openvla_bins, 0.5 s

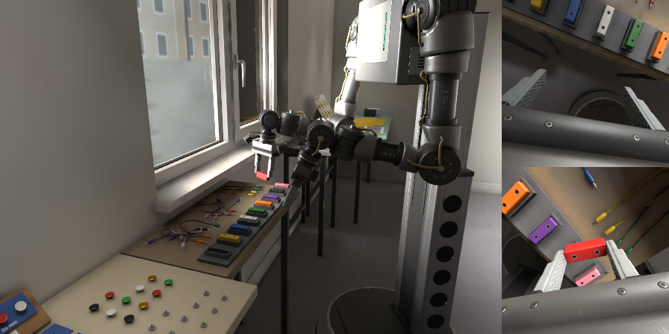R 50 20 1362, -8 97 25, -68 -24 70, 59. L 118 89 1042, -36 86 35, 25 -27 93, 110. Base. Camera 1235, -2 -96 -27

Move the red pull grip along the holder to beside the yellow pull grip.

124 124 133 125 139 135 114 128 128 128 128 128 128 255 128 128 128
